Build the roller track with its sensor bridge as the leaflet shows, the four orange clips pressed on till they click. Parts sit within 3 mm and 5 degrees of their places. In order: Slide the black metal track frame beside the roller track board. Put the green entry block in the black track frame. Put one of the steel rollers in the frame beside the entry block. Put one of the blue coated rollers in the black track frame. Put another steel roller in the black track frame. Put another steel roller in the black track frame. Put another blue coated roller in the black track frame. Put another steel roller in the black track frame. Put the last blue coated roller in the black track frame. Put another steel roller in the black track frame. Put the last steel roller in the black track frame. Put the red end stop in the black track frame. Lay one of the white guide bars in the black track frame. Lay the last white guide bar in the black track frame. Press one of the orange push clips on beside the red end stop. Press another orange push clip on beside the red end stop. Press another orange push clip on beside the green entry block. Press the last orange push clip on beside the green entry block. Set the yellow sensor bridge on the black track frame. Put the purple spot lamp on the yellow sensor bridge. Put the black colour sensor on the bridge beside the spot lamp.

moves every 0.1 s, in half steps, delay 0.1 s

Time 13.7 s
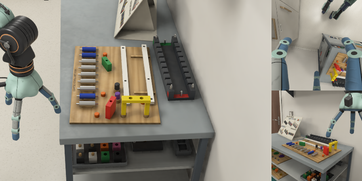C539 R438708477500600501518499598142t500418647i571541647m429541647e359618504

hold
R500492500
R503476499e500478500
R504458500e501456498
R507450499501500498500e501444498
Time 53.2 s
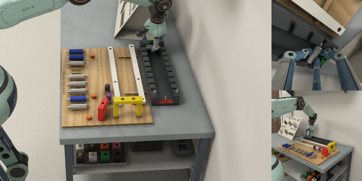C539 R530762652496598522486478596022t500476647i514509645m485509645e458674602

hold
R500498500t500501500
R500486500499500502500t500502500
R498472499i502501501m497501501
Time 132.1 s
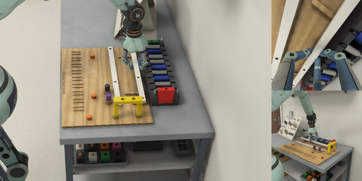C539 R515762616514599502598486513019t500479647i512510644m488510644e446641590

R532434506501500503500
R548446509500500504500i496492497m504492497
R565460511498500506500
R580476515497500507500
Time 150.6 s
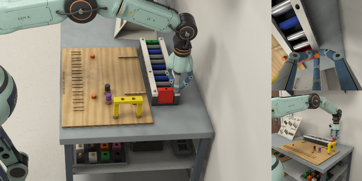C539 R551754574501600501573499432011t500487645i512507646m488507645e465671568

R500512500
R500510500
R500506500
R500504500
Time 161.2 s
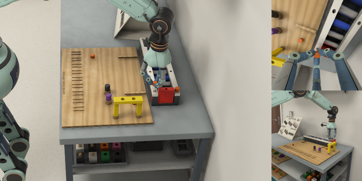C539 R530749571500600501600501495011t500487645i513507646m488507645e451654587

R500500500
hold
hold
R500504500
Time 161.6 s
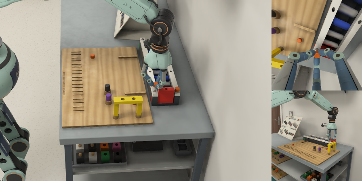C539 R531749571500600501600500495011t500487645i513507646m488507645e451654587

R500510500
R500512500498500499500
R500512500
R500512500
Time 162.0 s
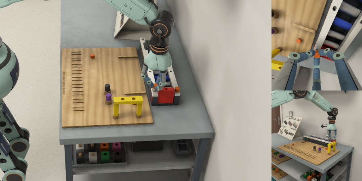C539 R531752571501600500600499495011t500487645i513507646m488507645e451655587

R500512500
R500512500
R500512500
R500512500
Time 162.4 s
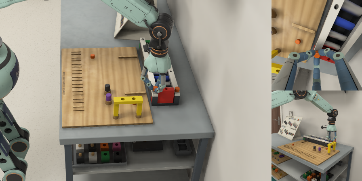C539 R531754571500600500600500495011t500487645i513507646m488507645e452656587

R500510500
R500510500i475487483
R500506500
R500502500
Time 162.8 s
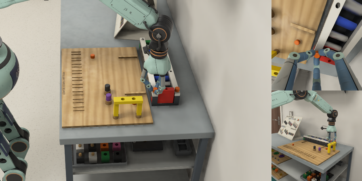C539 R531755571501600500600499495011t500487645i513507645m488507645e452657587

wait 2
Rt500509496i487493493m513493493
Rt500499500i499500500m501500500
Rt500498500i501501500m499501500
Rm499501500
hold
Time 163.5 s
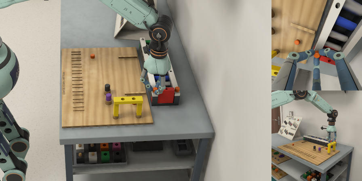C539 R531755571501600500600499495015t500485645i514508646m486507646e452656587

hold
R500494500
R500480500
R494466500500496500500
R482456497498492499500
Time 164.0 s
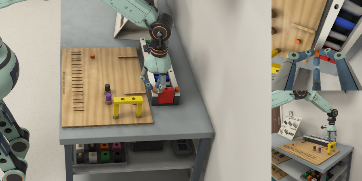C539 R530751571501600500600499496016t500485645i514508646m486508646e451654587

R462474493497484497500t500499500i501500500m500501500
R439508486493472495500t500498501i501501501m499501500
R429536484491468494500t500497501
R436552487493472495500i501501501
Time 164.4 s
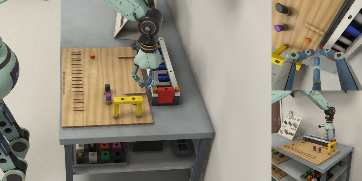C539 R519752568505600496599496514018t500483646i515509646m485509646e444642587

R456552491494480498500
R476542495496488499500
R492526499m499500501
hold
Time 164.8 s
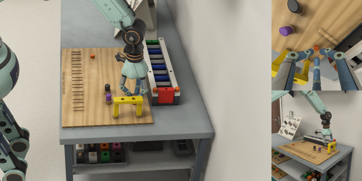C539 R513760567507600494597494524020t500482646i515509647m485509646e443641587

hold
hold
R500514500t500493501i506503500m495503500
R500526500
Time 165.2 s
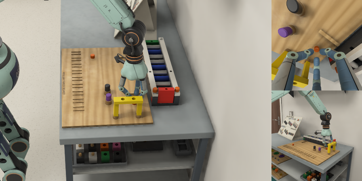C539 R513761567507600494597495524021t500482646i515509647m484509647e443642586

R500530500t500495500
R500524500
R500514500
hold
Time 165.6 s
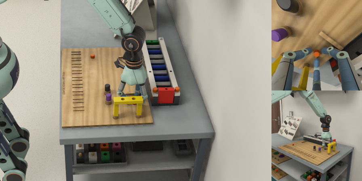C539 R512767567507600494597495524032t500476647i521512647m479512647e446645586

hold
Rt500506500i495497500m506497500
Rt500512500i490494500m511494500
Rt500512500i489494500
Rt500505498i493496497m507496496
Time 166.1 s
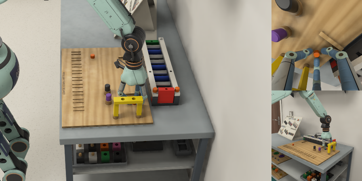C539 R513767567507600494597495524023t500481647i518510647m483510647e446645586

Rt500511493i484491490m517490489
Rt500519488i476486482m525486481
Rt500520489i475486483m525486483
Ri475487483
